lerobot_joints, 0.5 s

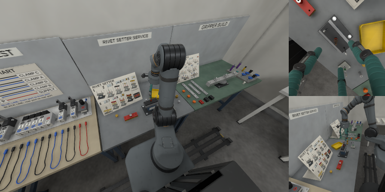R joints 22 -5 9 119 -17 59 56, 480 -149 235, 1 -1 -100, 100 1 1, 76. Torso joints 791. Camera 10 139 822, 60 -26 -75, -40 -92 0
{"j1.pos": 22.4, "j2.pos": -4.8, "j3.pos": 9.4, "j4.pos": 119.0, "j5.pos": -16.6, "j6.pos": 59.4, "j7.pos": 56.3, "grip.pos": 59, "t1.pos": 791.5}

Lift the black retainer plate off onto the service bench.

{"j1.pos": 20.2, "j2.pos": -3.5, "j3.pos": 19.1, "j4.pos": 128.0, "j5.pos": -9.7, "j6.pos": 37.8, "j7.pos": 63.0, "grip.pos": 59, "t1.pos": 791.5}
